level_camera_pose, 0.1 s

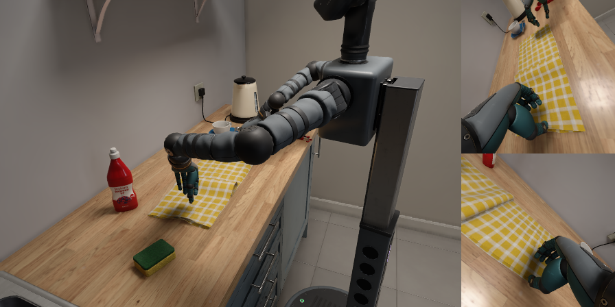R 56 570 1176, 1 100 -1, -96 1 28, 37, tips 15 21 124, 21 73 126, 4 73 126, -12 74 122, -28 76 109. L -144 559 825, -2 99 -16, -3 -16 -99, 36, tips 15 -21 124, 21 -72 125, 4 -73 126, -13 -73 121, -28 -75 109. Camera 639, -2 45 89, 100 4 0
R514643544501600499404501528037t500500500i500500500m500500500r500500500l500500500 L464640456498599484497484401036t500500500i500500500m500500500r500500500l500500500

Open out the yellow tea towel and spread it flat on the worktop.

Ri500499500 L465640455500599486514486402036r500499500
